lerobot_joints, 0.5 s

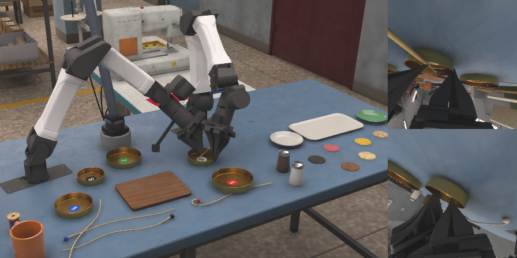R joints 78 30 102 6 115 -23, 245 162 22, 54 50 -68, -82 14 -55, 0. L joints 15 -12 144 22 59 -44, 301 175 21, 24 -59 -77, 92 40 -2, 2. Camera 1367 -749 782, -71 56 -43, 61 79 1
{"right_j1.pos": 78.3, "right_j2.pos": 29.9, "right_j3.pos": 102.2, "right_j4.pos": 6.5, "right_j5.pos": 115.4, "right_j6.pos": -22.5, "right_grip.pos": 0, "left_j1.pos": 14.5, "left_j2.pos": -12.3, "left_j3.pos": 143.6, "left_j4.pos": 22.1, "left_j5.pos": 59.3, "left_j6.pos": -44.1, "left_grip.pos": 3}

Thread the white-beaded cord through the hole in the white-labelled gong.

{"right_j1.pos": 78.0, "right_j2.pos": 29.2, "right_j3.pos": 103.3, "right_j4.pos": 5.9, "right_j5.pos": 115.1, "right_j6.pos": -22.7, "right_grip.pos": 0, "left_j1.pos": 14.5, "left_j2.pos": -12.3, "left_j3.pos": 143.6, "left_j4.pos": 22.1, "left_j5.pos": 59.3, "left_j6.pos": -44.1, "left_grip.pos": 0}
